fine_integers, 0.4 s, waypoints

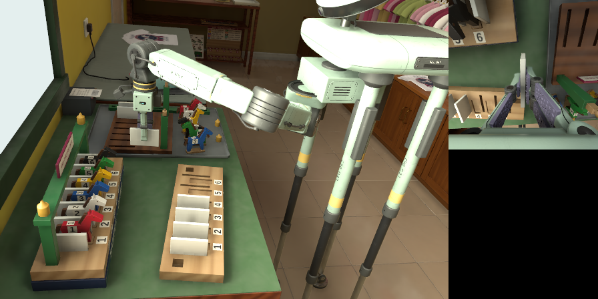R 737 23 976, 1 -1 -100, -15 -99 1, 6. Base. Camera 756 1028 1524, -23 -83 -50, -97 20 10
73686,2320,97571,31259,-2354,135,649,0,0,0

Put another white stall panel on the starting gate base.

65206,14751,97146,31333,-2914,1,0,-9,0,0
